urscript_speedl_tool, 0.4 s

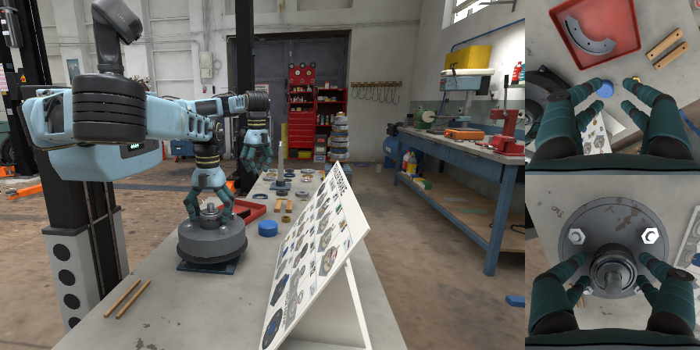R -141 290 701, 0 100 0, 99 0 -15, 69, tips 19 -42 131, 19 43 131, -19 43 131, -19 -42 131. L -20 219 936, 0 100 0, 78 0 62, 26, tips 19 21 131, 19 -21 131, -19 -21 131, -19 21 131. Base. Camera 1258, 0 25 97, 100 1 0

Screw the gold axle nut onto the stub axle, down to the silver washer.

speedl(in_tool([-0.105, 0.011, -0.132, 0.00, 0.00, 0.00]), a=5) # right
rq_move(100) # right
set_thumb([0.000, 0.000, 0.000]) # right
set_index([0.000, 0.000, 0.000]) # right
set_middle([0.000, 0.000, 0.000]) # right
set_ring([0.000, 0.000, 0.000]) # right
speedl(in_tool([-0.076, 0.090, 0.104, -0.01, 0.00, -1.68]), a=5) # left
rq_move(196) # left
set_thumb([0.000, 0.000, 0.000]) # left
set_index([0.000, 0.000, 0.000]) # left
set_middle([0.000, 0.000, 0.000]) # left
set_ring([0.000, 0.000, 0.000]) # left
set_base([0.000, 0.000, 0.000])
